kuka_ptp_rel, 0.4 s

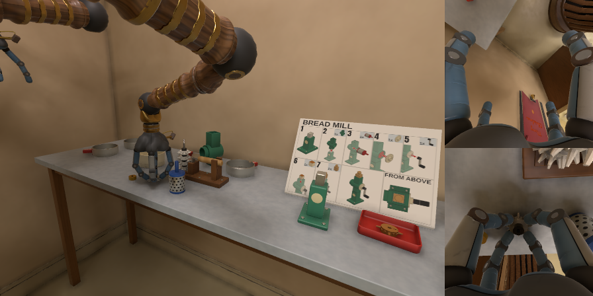R joints 9 79 -109 93 78 -72 -141, 581 121 28, 0 0 -100, -67 -75 0, 35, tips 0 -28 177, 28 -1 177, 0 26 177, -27 -1 177. L joints 8 98 77 122 -104 -97 -41, 279 678 388, 0 0 -100, 0 -100 0, 195, tips 0 110 179, 110 0 179, 0 -110 179, -110 0 179. Torso joints 404. Camera 77 -555 365, 79 55 -26, 58 -82 3

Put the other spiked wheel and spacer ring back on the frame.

R: PTP_REL {A1 1.56, A2 4.59, A3 4.09, A4 2.77, A5 4.31, A6 -3.88, A7 2.17}
R: GRIP(19.6)
R: SET_thumb({thumb_x 0.0, thumb_y 1.6, thumb_z -0.6})
R: SET_index({index_x -1.1, index_y -0.3, index_z -0.8})
R: SET_middle({middle_x 0.0, middle_y -1.0, middle_z 0.2})
R: SET_ring({ring_x 2.0, ring_y 0.5, ring_z -0.5})
